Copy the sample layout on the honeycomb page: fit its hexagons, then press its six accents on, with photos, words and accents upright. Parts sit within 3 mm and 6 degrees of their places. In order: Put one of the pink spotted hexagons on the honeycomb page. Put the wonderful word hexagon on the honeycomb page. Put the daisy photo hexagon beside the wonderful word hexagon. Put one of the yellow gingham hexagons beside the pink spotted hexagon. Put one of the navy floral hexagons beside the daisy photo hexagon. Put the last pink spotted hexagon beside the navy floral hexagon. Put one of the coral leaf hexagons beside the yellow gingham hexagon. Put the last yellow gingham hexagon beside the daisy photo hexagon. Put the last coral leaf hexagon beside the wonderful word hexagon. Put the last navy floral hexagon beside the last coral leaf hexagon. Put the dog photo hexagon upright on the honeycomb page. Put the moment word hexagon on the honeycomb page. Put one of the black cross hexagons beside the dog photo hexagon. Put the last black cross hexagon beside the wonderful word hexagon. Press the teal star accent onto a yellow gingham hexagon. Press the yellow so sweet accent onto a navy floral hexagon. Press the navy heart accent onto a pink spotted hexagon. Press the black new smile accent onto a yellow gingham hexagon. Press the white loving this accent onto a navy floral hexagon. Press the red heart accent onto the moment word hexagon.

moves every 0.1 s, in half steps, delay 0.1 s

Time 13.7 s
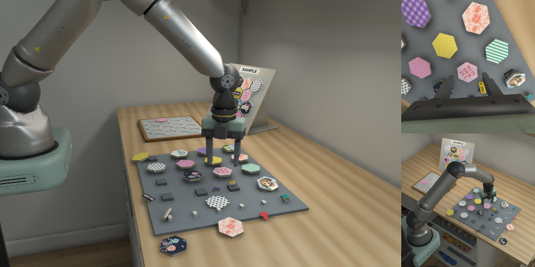C518 R517592456500600500596500472062e448475448

hold
R501512503
R500524504
R499526502
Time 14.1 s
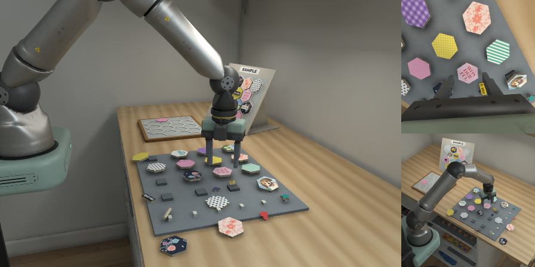C518 R517594456500600500596500472062e449475448

R500520500
R500512500
R500508500
hold
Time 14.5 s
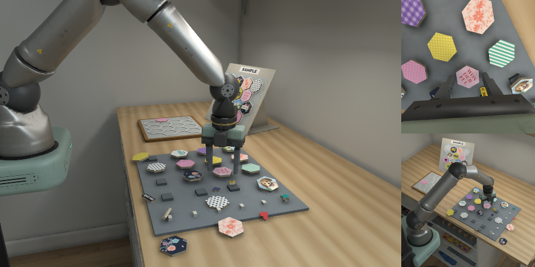C518 R517598456500600500596500472062e451478448

hold
R500500500500500500489
hold
hold
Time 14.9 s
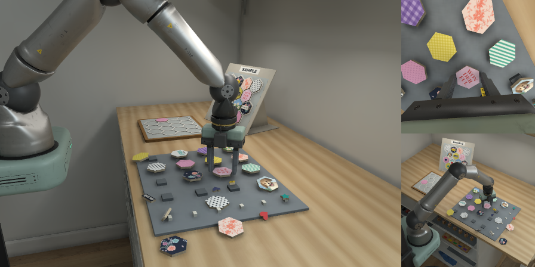C518 R517598456500600500596500472051e451478448

hold
R499500502500500500491
hold
R500500500
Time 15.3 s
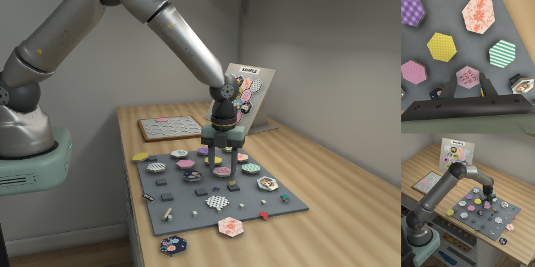C518 R517598456500600500596500472049e451478448

hold
hold
R500500500500500500504
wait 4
R499484502
R497466507
R488456534
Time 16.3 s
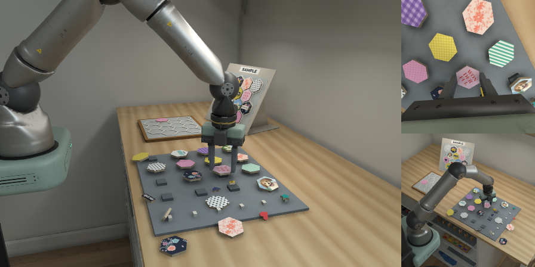C518 R517595457500600500596500472049e450477448

R478456565
R470468591
R465484604499498502500
R462494610
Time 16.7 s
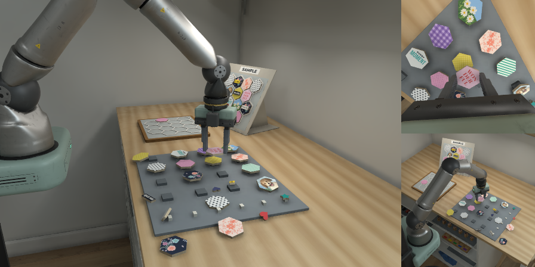C518 R512587473500600500596500473049e445471455

R462498610500498500500
R460500609
R462500610500498500500
R462500610
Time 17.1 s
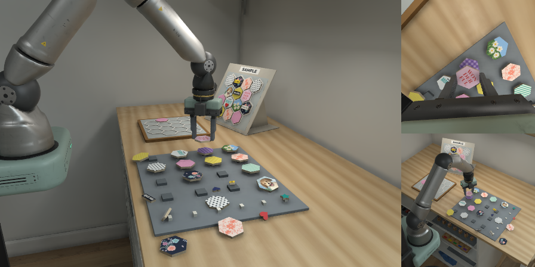C518 R502587500500600500597500474049e441468470

R460500611
R460500609502498501500
R462500610
R462500612500498500500
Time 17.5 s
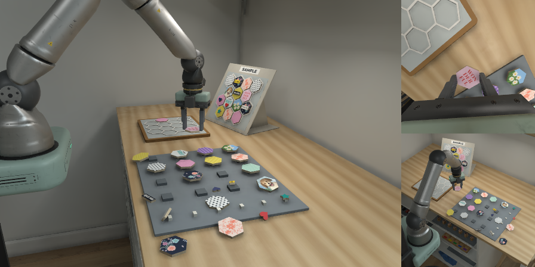C518 R494587522500600500597500475049e440469479

R462502612
R463506608500498500500
R465514602
R470524585503498499500
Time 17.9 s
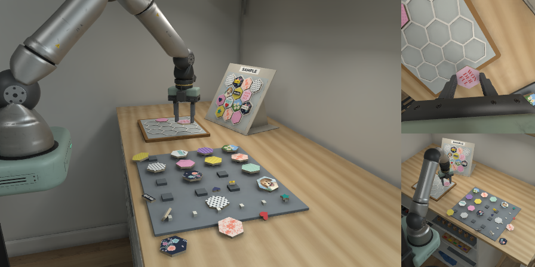C518 R485588546500600499597500476049e438472492

R477532562
R488532534500498500500
R497528514
R499516502
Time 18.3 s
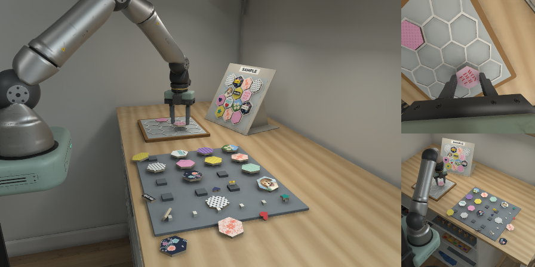C518 R481595558500600499598500478049e439478501

R500504500
hold
hold
R501506498
R501512498
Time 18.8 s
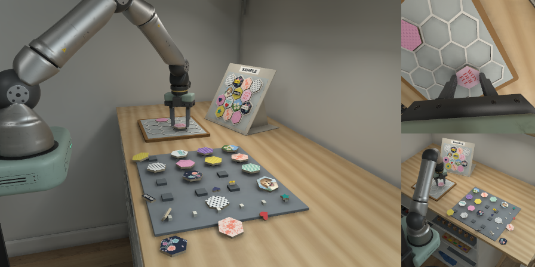C518 R481596558500600500598500478049e439480502

R500512500
R498510499
R500506500
R500504500
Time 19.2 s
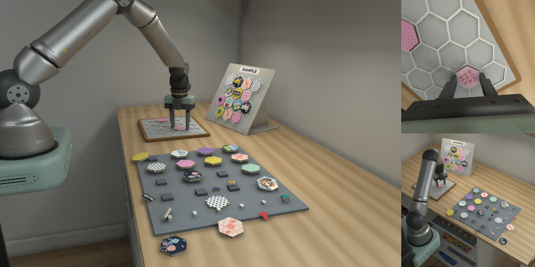C518 R481599558500600500598500478049e440481503

R500502500
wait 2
R500502500500500500510
R500502500500500500507
hold
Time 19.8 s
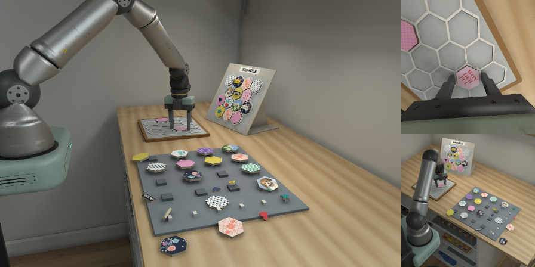C518 R481599558500600500598500478058e440481503

hold
hold
hold
R500484500
R504466495500502500500
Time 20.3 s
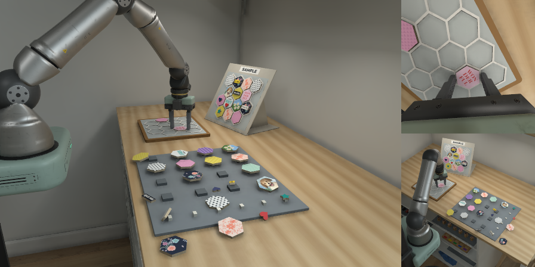C518 R481599558500600500598500478056e440481503

R522452472500516500500
R541450445500530500506
R561462423500542500500
R571482410500550500500
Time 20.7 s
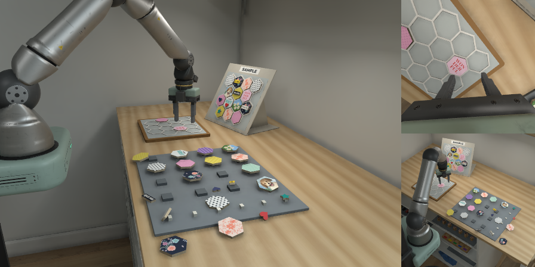C518 R488588550500600500593500462063e439476498

R574494407500554500500
R572498406500554500500
R573500404500554500500
R575500405500554500500
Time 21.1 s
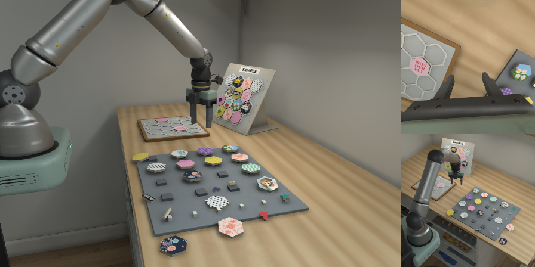C518 R504587529500600500569500428062e442475489

R572502406500552500500
R571506410500552500500
R562512421500554500500
R549518438500550500500
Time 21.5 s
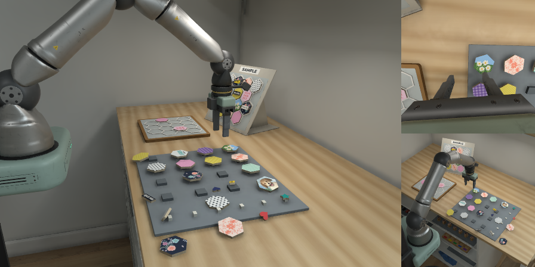C518 R520588508500600500534500406062e449478483

R530520463498538499500
R515520480498524499500
R504514495
R503504499501502498500
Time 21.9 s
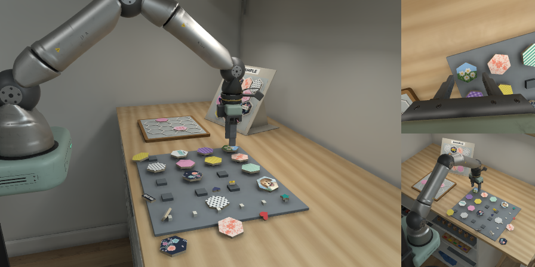C518 R526592501500600500509500400062e453483482

hold
R498500499500500500500
R498500499
hold
R499502502
R501504503
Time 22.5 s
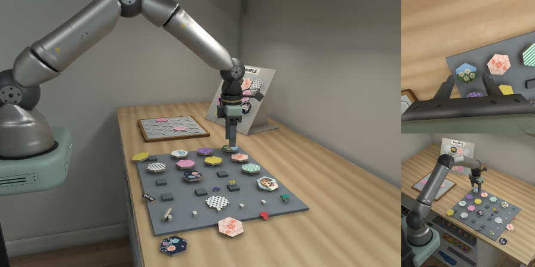C518 R526592501500600500509500400062e453483482

R500508504500498500500
R500514504
R499518504
R499518502
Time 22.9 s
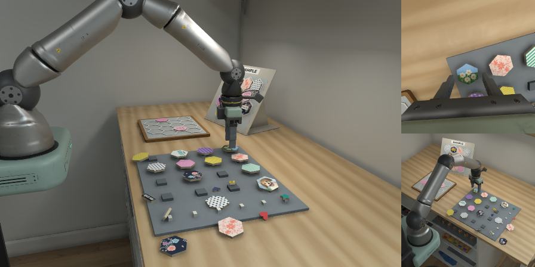C518 R526594502500600500510500400062e454484482

R500514500
R500510500
R500506500
hold
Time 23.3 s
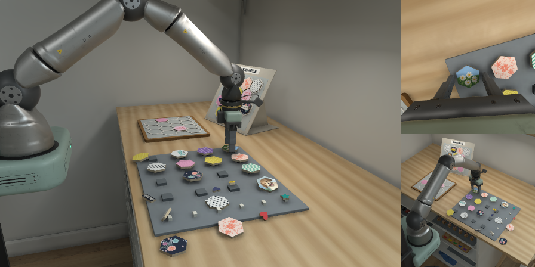C518 R526597502500600500510500400062e455486483

hold
R500498500499500502489
hold
hold
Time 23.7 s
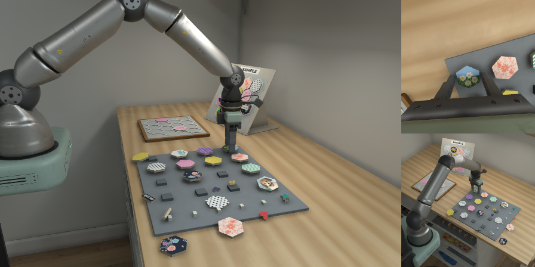C518 R526597502500600500510500400051e455486483

hold
R500500500501500498491
hold
hold
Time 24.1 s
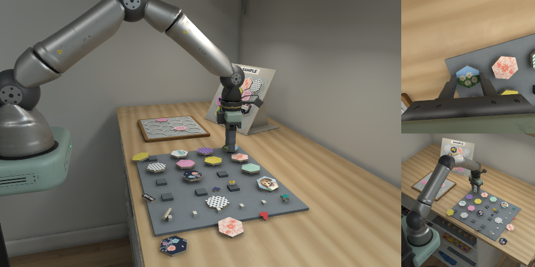C518 R526597502500600500510500400049e455486483

hold
hold
R500500500499500502504
hold
hold
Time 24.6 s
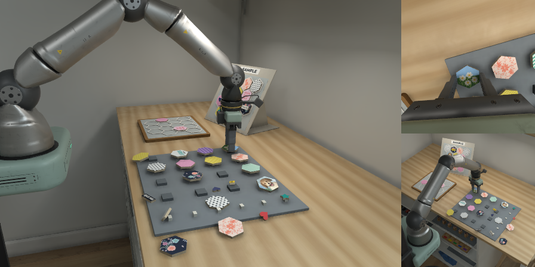C518 R526597502499600500510500400049e455486483

hold
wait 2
R500484500
R496468505
R474458528501498498500
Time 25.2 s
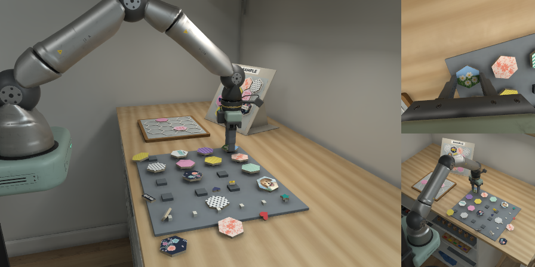C518 R526595502499600500510500400049e454484483

R449458553500496500500
R430468571498494499500
R423484579500492500500
R418494586499492502500
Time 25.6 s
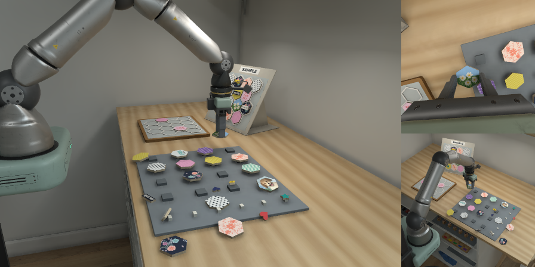C518 R516588512500600500513500401049e446477486

R416498585499494502500
R416500585500494500500
R417500583500492500500
R418500586502492501500
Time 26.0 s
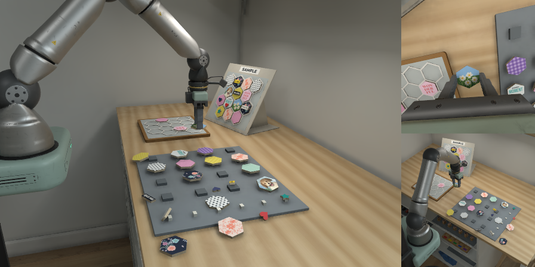C518 R497587531500600499518499402049e436472495

R418502586502494501500
R420506582500494500500
R423512579500492500500
R435522566500492500500
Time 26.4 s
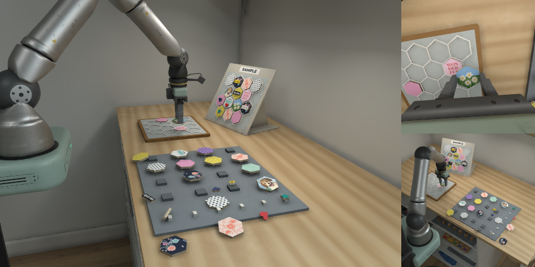C518 R479588550500600500523500403049e428471503

R452532550500494500500
R474534528502496501500
R489526511502496501500
R497514501
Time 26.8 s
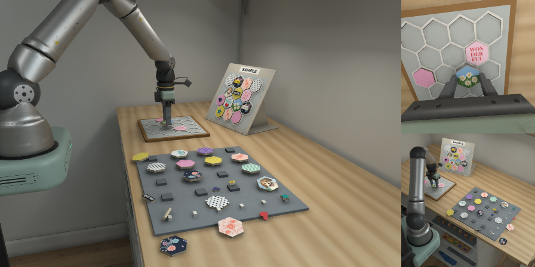C518 R468594561500600500528500404049e425474510

hold
R500500500
R500500500
hold
R500506500
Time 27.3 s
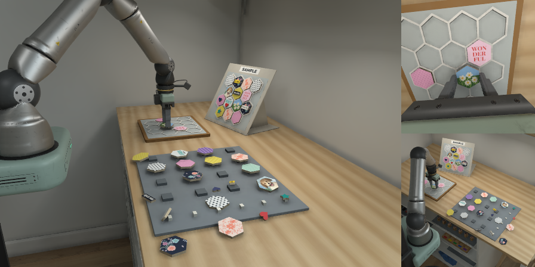C518 R467596561500600500529500404049e425474511

R500510500
R500512500
R500510500
R500508500
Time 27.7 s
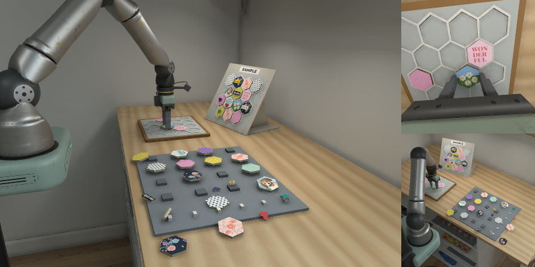C518 R467598561500600500529500404049e426475511

R500504500
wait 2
R500502500500500500510
R500502500500500500507
hold
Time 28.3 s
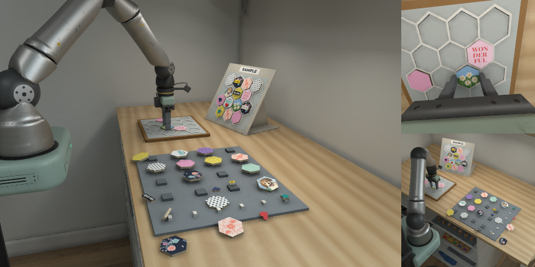C518 R467598561500600500529500404056e426476512

hold
hold
hold
R501482498
R499462491
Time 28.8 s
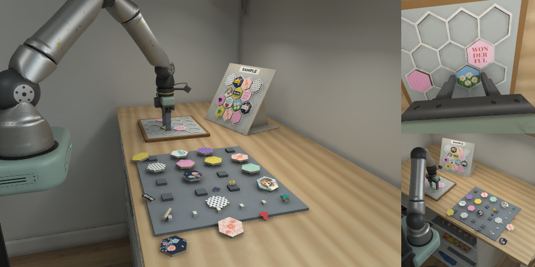C518 R467599561500600500529500404056e426476512

R492452460498496499500
R487452426499494497506
R482466396499490497500
R479484381499488497500
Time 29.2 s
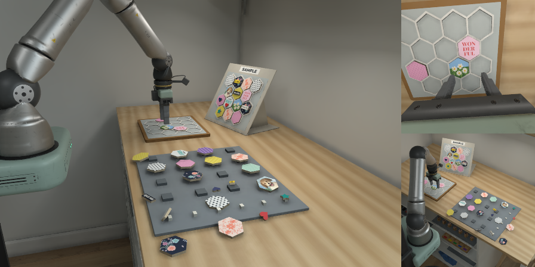C518 R466589553501600500531499405063e422468504

R478496377499488497500
R478498377497488497500
R478500377497488497500
R476500378497488497500
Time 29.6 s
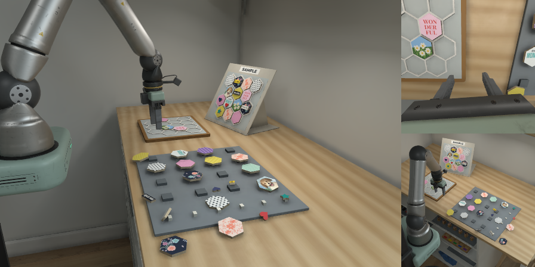C518 R461587525504600499540498408062e416458489

R478502379497488497500
R479506381496488499500
R482516396496488499500
R485524419497488497500
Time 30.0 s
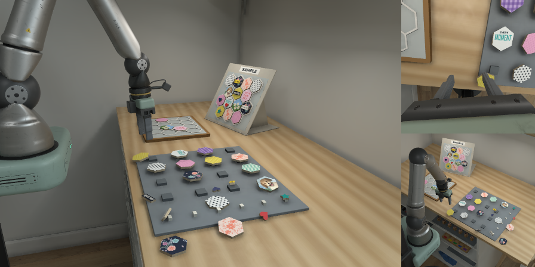C518 R456588498506600498549495413062e410452476

R492526451499492497500
R497524480498494499500
R499516493
hold
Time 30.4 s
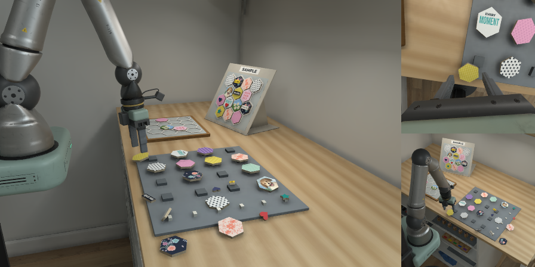C518 R454593486508600498555494417062e413453473

hold
hold
R504510501
R504520500
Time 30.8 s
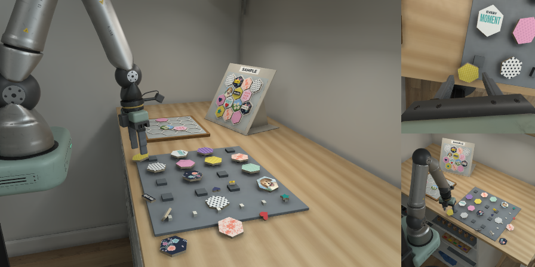C518 R454594486508600497555493417062e415454474

R503522499
R501516498
R500512500
R502506501
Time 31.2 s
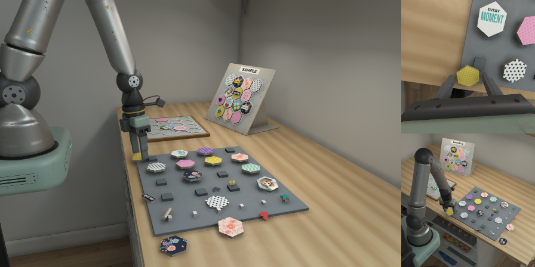C518 R455598486508600497555493417062e418455476

R502502501
hold
R500500500500500500489
hold
